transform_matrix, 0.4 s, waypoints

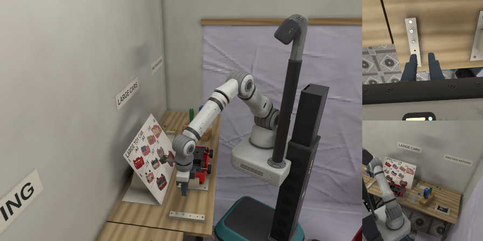R 128 636 132, 0 0 -100, 50 -87 0, 20. Camera -390 1251 867, 58 -68 -45, -76 -64 -2
matrix: 0.865 0.502 -0.003 0.128 0.502 -0.865 -0.004 0.636 -0.005 0.002 -1.000 0.132; gripper: 0.020

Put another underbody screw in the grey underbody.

matrix: 0.865 0.502 -0.009 0.119 0.502 -0.865 0.005 0.661 -0.005 -0.009 -1.000 0.083
